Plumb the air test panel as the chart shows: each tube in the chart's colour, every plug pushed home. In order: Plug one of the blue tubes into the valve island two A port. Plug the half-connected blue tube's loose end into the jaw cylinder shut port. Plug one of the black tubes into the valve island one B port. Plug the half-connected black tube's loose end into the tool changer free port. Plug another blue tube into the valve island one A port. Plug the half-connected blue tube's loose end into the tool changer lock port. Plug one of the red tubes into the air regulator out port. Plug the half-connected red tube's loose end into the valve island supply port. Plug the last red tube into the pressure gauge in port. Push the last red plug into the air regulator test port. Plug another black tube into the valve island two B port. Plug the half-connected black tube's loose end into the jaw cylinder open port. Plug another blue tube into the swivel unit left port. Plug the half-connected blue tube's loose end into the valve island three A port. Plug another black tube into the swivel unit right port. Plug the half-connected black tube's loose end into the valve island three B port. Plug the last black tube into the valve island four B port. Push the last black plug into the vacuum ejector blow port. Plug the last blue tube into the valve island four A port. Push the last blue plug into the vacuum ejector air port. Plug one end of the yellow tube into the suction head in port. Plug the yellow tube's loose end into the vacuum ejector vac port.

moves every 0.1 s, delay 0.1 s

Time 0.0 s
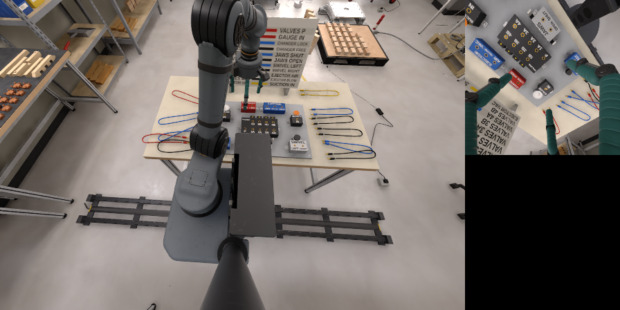C564 R516638395500600500495500400128e494542344 E413564

hold
B500500498
B500500493
B500500487
B500500480
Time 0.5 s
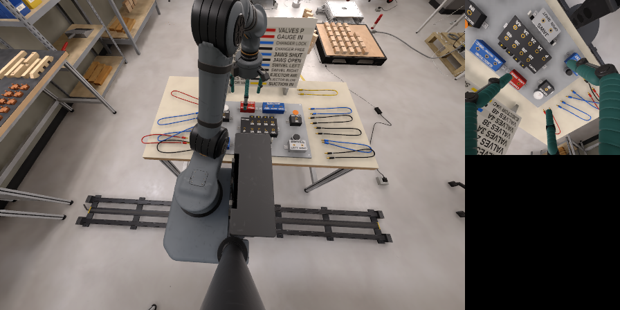C564 R516638395500600500495500400128e494542344 E413564

B500500473
B500500466
B500500459
B500500454
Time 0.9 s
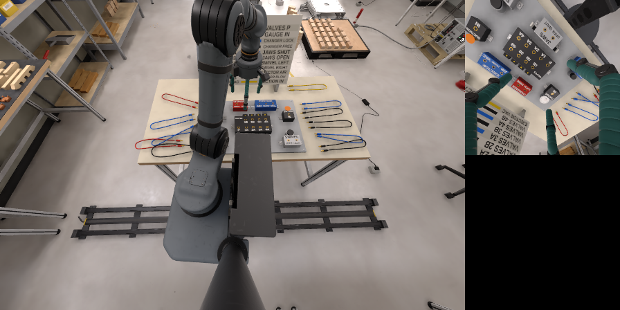C564 R516638395500600500495500400128e493542344 E413564

B500500449
B500500443
B500500438
B500500434
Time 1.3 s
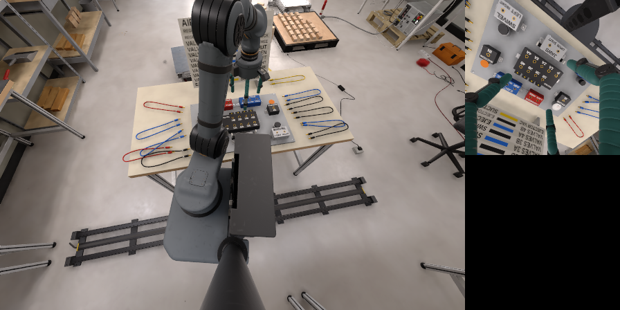C564 R516638395500600500495500400128e492542344 E413564

B500500430
B500500426
B500500423
B500500421
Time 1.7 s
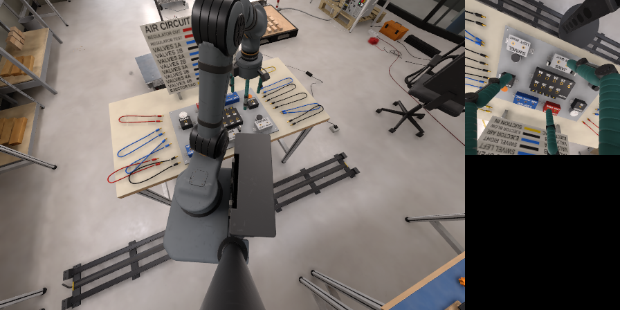C564 R516638395500600500495500400128e494543344 E413564

B500500419
B500500417
B500500416
B500500416
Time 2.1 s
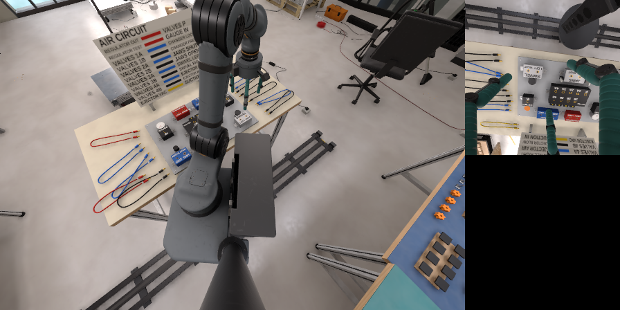C564 R516638395500600500495500400128e494543344 E413564

B500500416
B500500417
B500500418
B500500420
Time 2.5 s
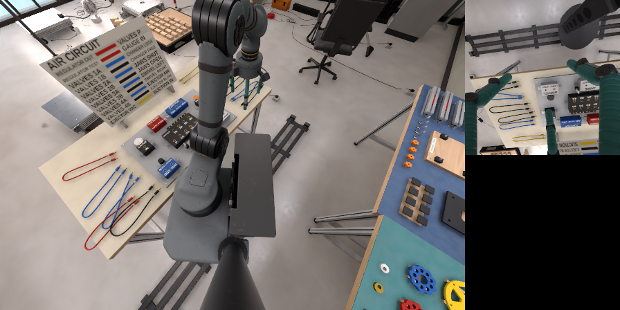C564 R516638395500600500495500400128e492543345 E413564

B500500422
B500500425
B500500429
B500500433
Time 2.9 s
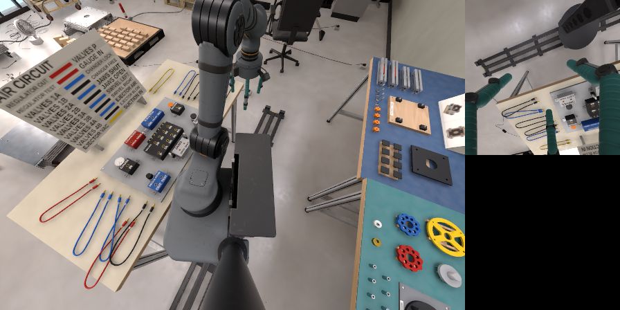C564 R516638395500600500495500400128e492543345 E413564

B500500438
B500500442
B500500447
B500500453
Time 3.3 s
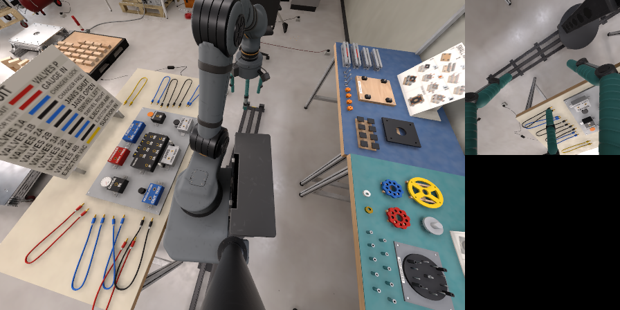C564 R516638395500600500495500400128e493542344 E413564

B500500459
B500500465
B500500472
B500500479
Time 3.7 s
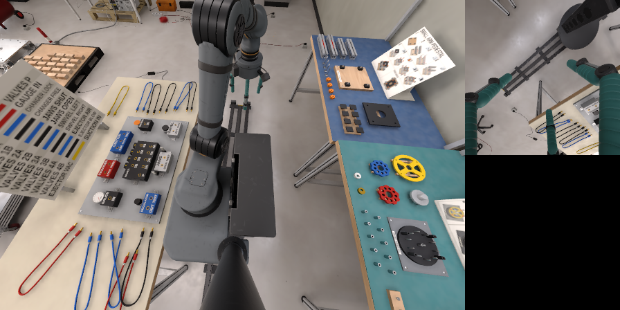C564 R516638395500600500495500400128e493542344 E413564

B500500485
B500500491
hold
hold
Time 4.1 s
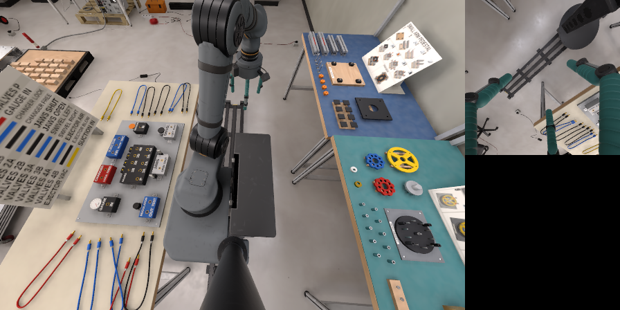C564 R516638395500600500495500400128e494542344 E413564

hold
E505500
E522498
E549496
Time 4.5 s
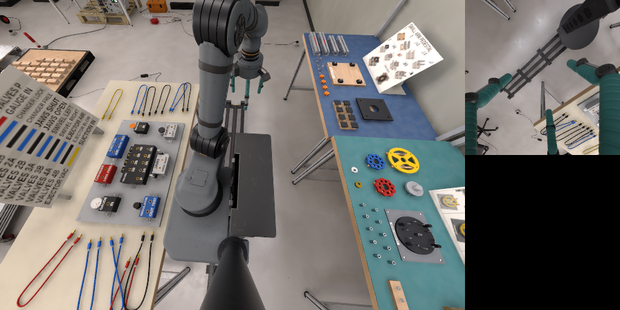C564 R520638394500600500492500400128e497542344 E415564

E581494
E610491
E634489
E651488
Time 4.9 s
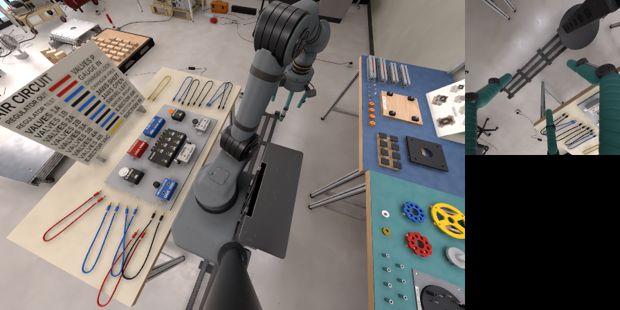C562 R571638379500600500459500409128e533543339 E434562

E659488
E657488
E647488
E628490
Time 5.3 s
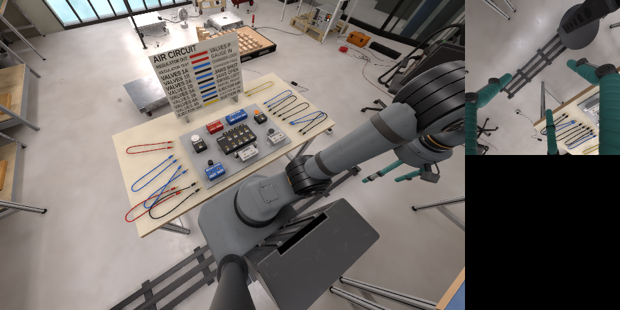C559 R646639302500600500411500454128e591544295 E473559

E603492
E571494
hold
hold
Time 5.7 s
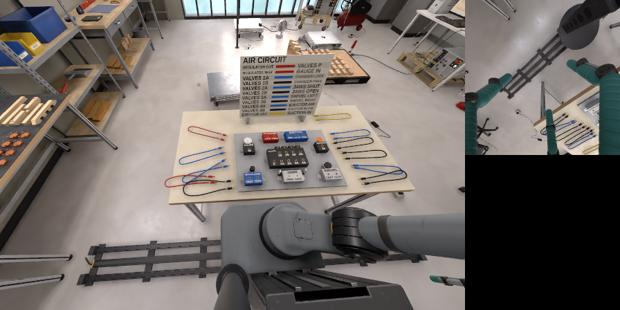C557 R660639232500600500400500497128e608544250 E499557

hold
hold
hold
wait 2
R501500506500499500500
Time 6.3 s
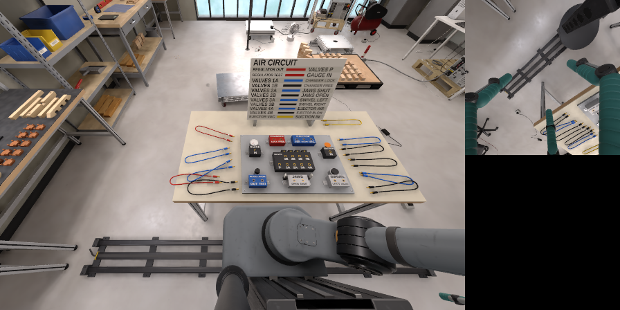C557 R660639229500600500400500499128e609544248 E500557

R501500514500497500460e501500512
R502500526500494500460
R504500537500491500460
R505500546500489500460
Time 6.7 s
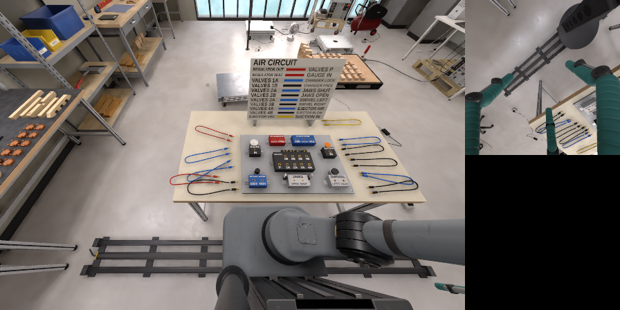C557 R661639237500600500400500493119e609544252 E500557

R505500552500487500460
R506500556500487500460
R505501557500487500460
R503501556500487500460
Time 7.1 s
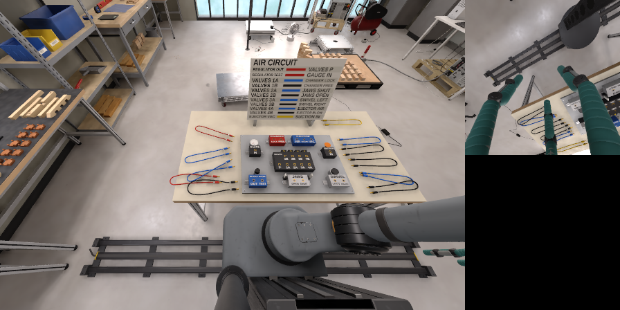C557 R663639260500600500403500474083e609543263 E500557

R499500555501487500460
R494500555501487500460
R490500554500486500464
R487500554500486500500
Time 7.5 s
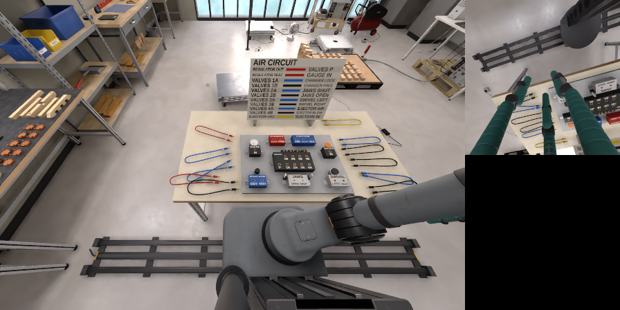C557 R661640287500600499412500453043e607543278 E500557

R485500554501487500500
R484500554501487500500
R483500553501487500500
R481500552501487500500
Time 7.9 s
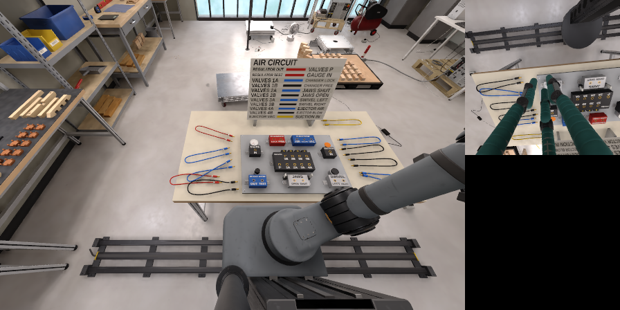C557 R655640308500600500422500438025e605543286 E500557

R478500550500487500500
R473500548500487500500
R469501546501487500500
R466500545501486500500
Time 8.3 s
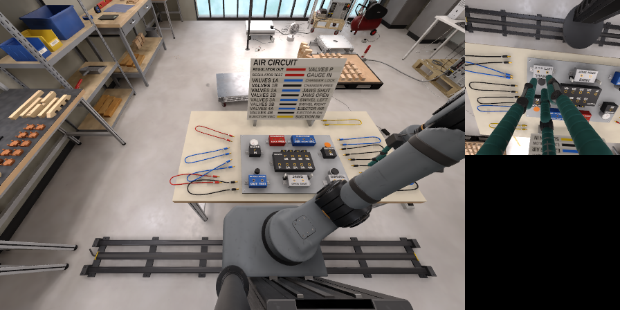C557 R644640329500600500435500424025e600544297 E500557

R465500544500486500500
R465500543500487500500
R466501540500487500500
R467502533499486499500
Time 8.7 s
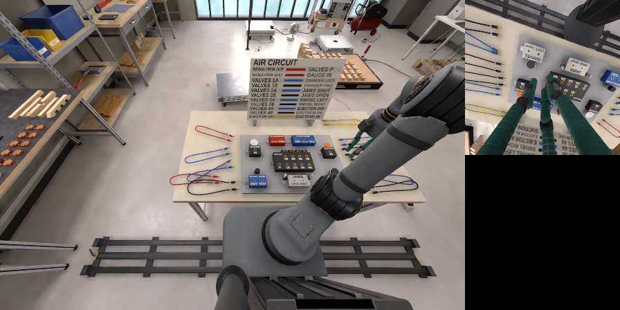C557 R629640348501600500452500412025e593543307 E500557

R468503525498486498500
R468504516496486496500
R469506509495485494500
R470506505494485493500
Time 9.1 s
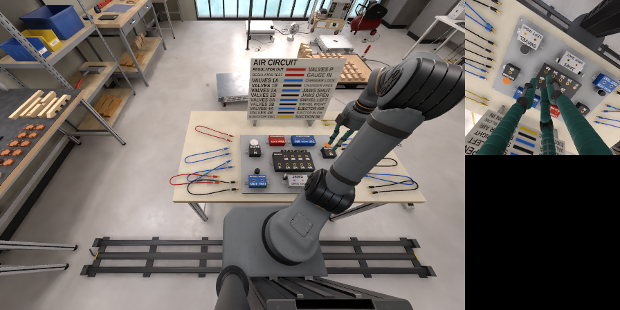C557 R613642358508600494475496403025e583543315 E500557

R470506503494485492500
R470506502494485492500
R470507502493485493500
R470507502493485493500
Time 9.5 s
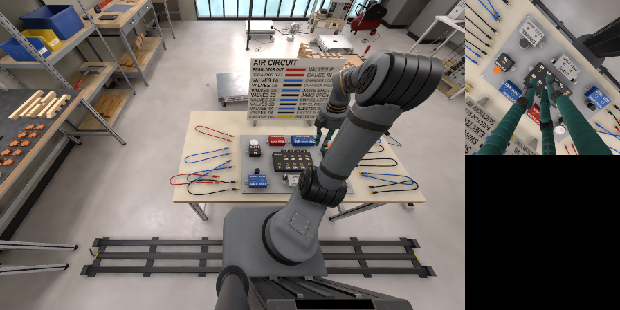C557 R602644359520597489494490401025e574542318 E500557

R470507502493485492500
R469506502493485492500
R469506502493485493500
R470507502493485493500
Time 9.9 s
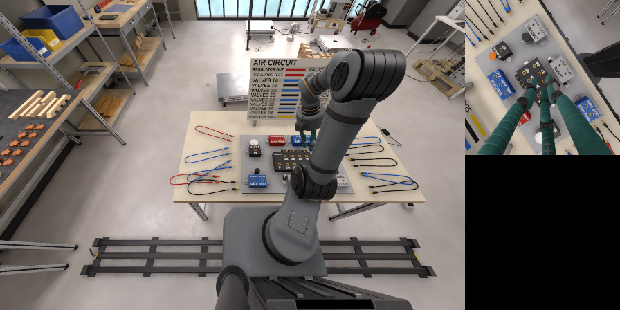C557 R589647360534593486515480403025e563543323 E500557

R470507501493485493500
R469507502494485493500
R469507502494485493500
R470507502493485492500
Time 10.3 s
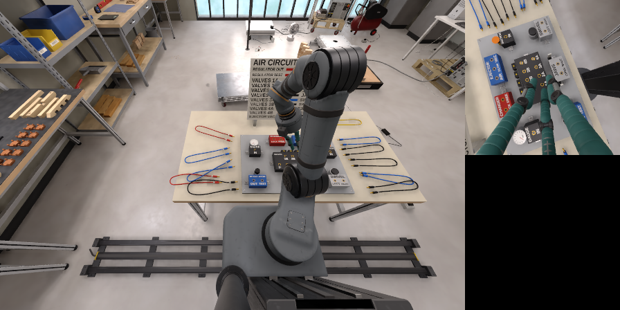C557 R575650361548587487534468412025e551544329 E500557

R470507502493485492500
R469507502494485493500
R470507501494485493500
R470507501493485493500
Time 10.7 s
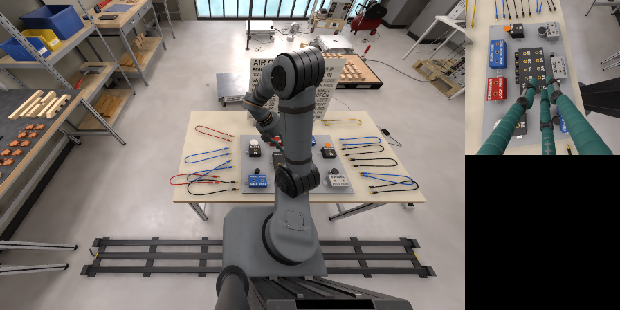C557 R561654361562578492549453427025e532549336 E500557

R469507502493485493500
R469507503493485493500
R470507502494484493500
R470507501494484493500
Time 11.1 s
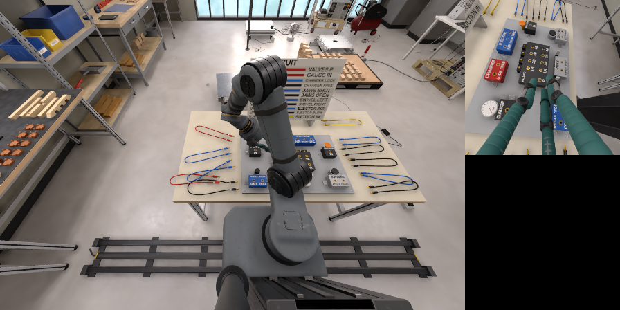C557 R549656362570571498557442442025e519553339 E500557

R470507501494485492500
R469507502493485492500
R469507503493485493500
R470507502494485493500
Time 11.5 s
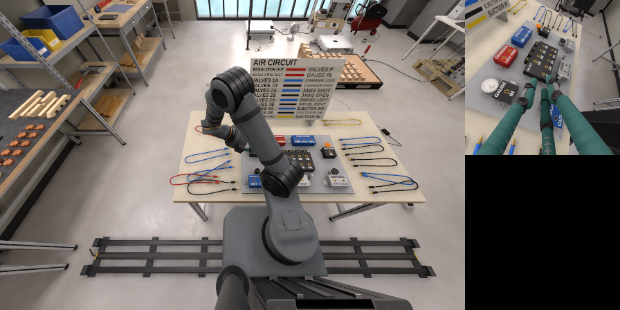C557 R535660363578562509561430463025e501560339 E500557

R470507501494485493500
R469507501493485493500
R469507502493485493500
R470507502494484493500
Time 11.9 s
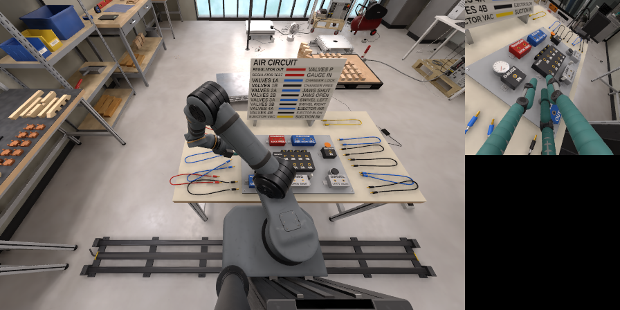C557 R522663363581555521558420484025e485568335 E500557

R471508501494484493500
R470507501494485493500
R470507502494485493500
R471509501494485493500
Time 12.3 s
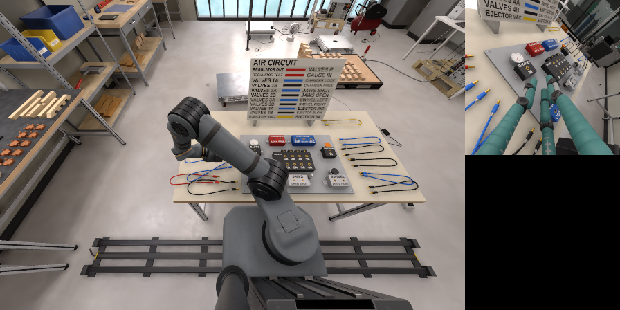C557 R507666364580548537549413507025e469577327 E500557

R473511501494486493500
R477517501495488494500
R483523501496491496500
R490530501498495498500
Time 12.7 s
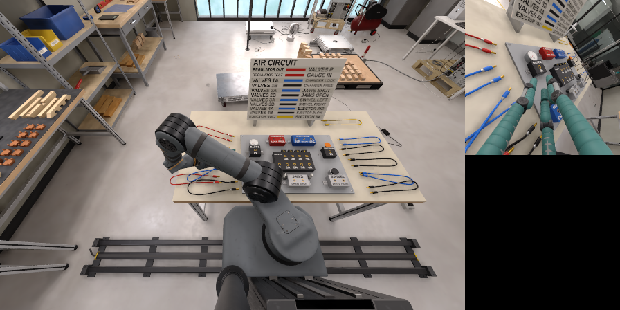C557 R498672364577543546538410520025e462583323 E500557

R495533501499497500500
R499530501
R500524500
R500517500
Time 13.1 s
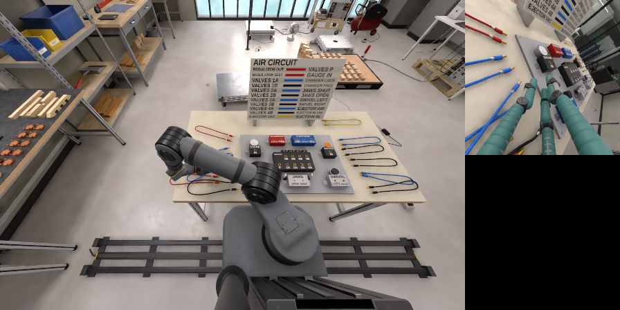C557 R496686365576543549536410523025e456598323 E500557

R500510500
R500504500
hold
hold
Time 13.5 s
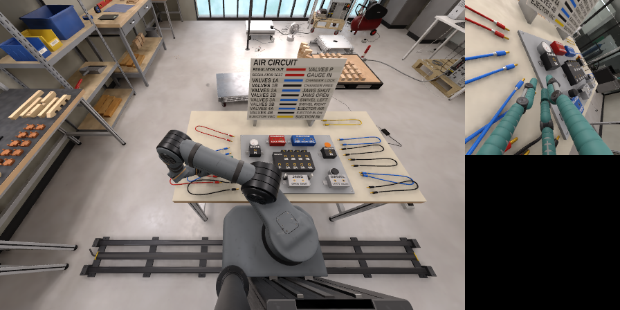C557 R496689365576543549537410523025e456600323 E500557

R498502501
R496505504499500501500
R493509507498500502500
R492512510498500504500
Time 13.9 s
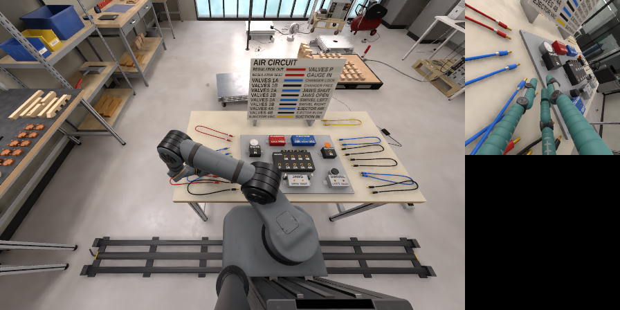C557 R495690366575545548538411524025e456601324 E500557

R491514510498499504500
R493515508498499503500
R494515505
R497515503499500502500
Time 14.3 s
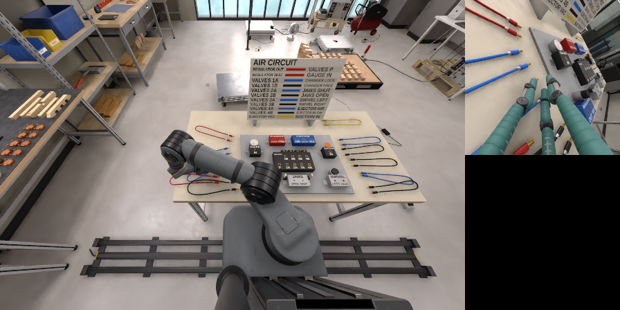C557 R491697370573549547542413527025e456606327 E500557

R499514502
R500511501
R500507500500499500500
R500504500
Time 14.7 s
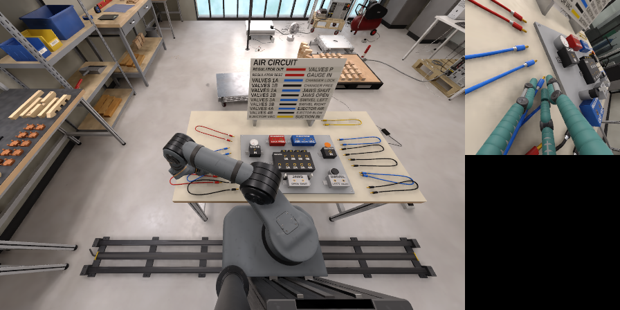C557 R491702370573550547542414527025e456609327 E500557

hold
R500504500499500501475
hold
hold
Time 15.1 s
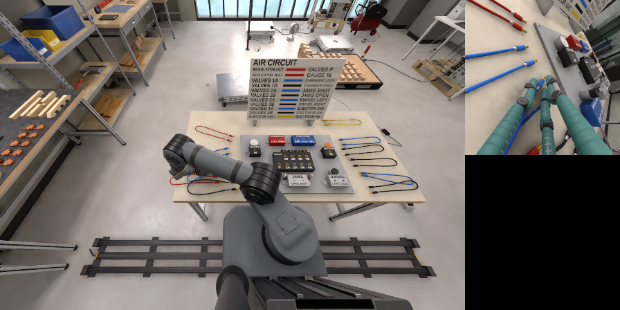C557 R491702370573550547542413527022e456610327 E500557

hold
hold
hold
hold
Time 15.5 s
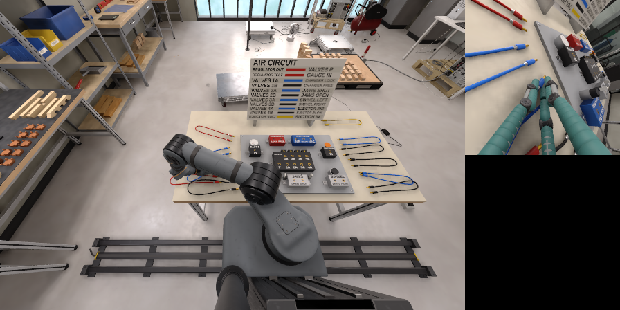C557 R491702370573550547542414527016e456610328 E500557

hold
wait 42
R499501501
R499498501
R499494501
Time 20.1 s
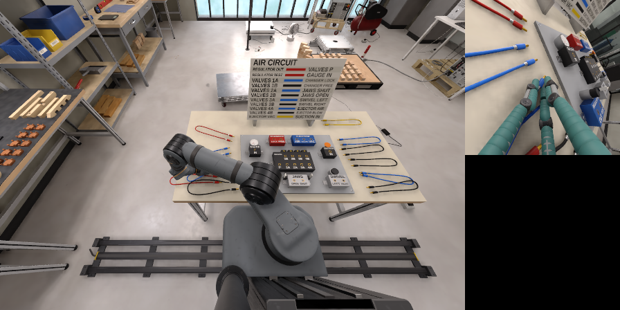C557 R491702370572551547543414527015e456610327 E500557

R500487500
R501480499
R501477500
R500477500
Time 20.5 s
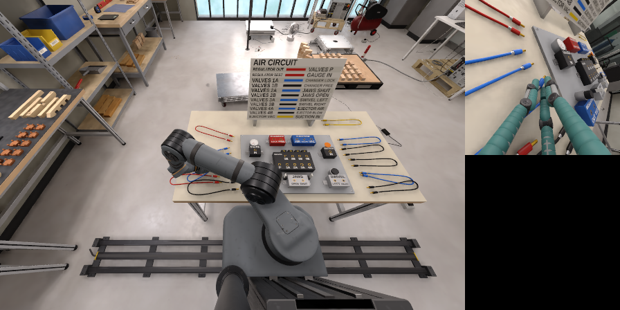C557 R491696370572551547543414528015e457604327 E500557

R500482500
R500488500
R500495500501500499500
R500499500
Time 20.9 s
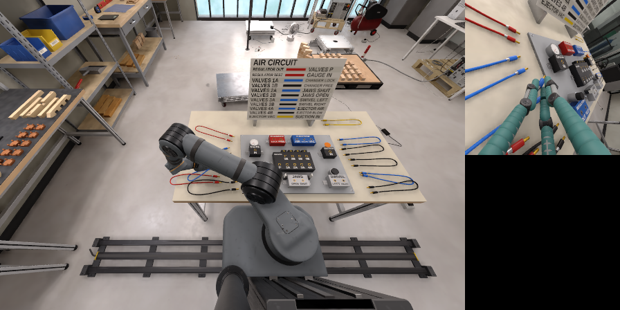C557 R491689370572551547543414528015e458597327 E500557

hold
hold
hold
hold
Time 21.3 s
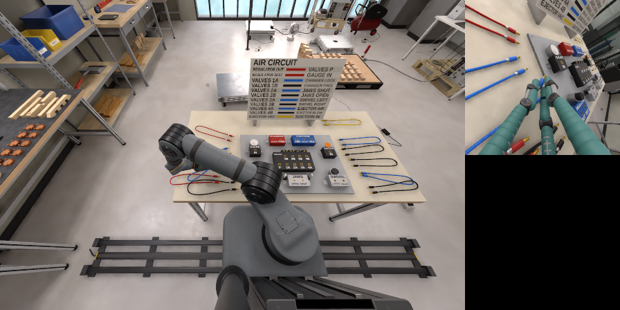C557 R491689370572550547542414527015e458597327 E500557

hold
R500495500
R500489500
R500481500
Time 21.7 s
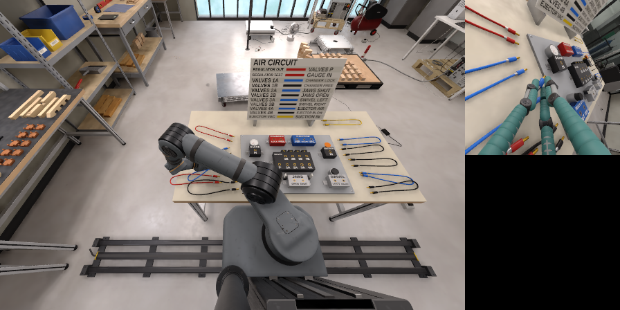C557 R491687370572551547543414527015e458596326 E500557

R500473499
R500465500
R501461500
R501464500
